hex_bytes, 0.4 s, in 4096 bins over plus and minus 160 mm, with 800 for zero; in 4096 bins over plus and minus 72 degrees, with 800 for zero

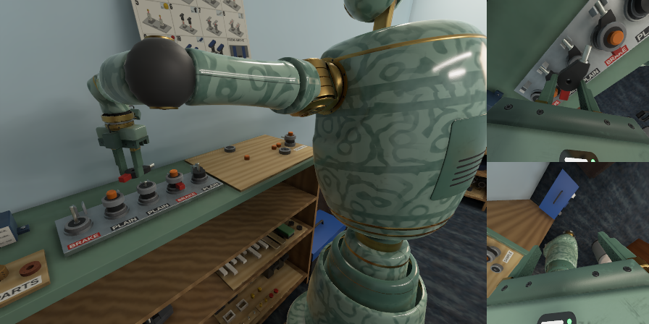R 532 193 1095, 0 100 0, 99 0 11, 110. L -301 259 552, 1 100 -1, 96 -1 -26, 39. Base. Camera 371, -1 40 92, 100 2 0

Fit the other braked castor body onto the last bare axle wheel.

8008008008008008000003E65C28177FE7FA3B2FF5800800800
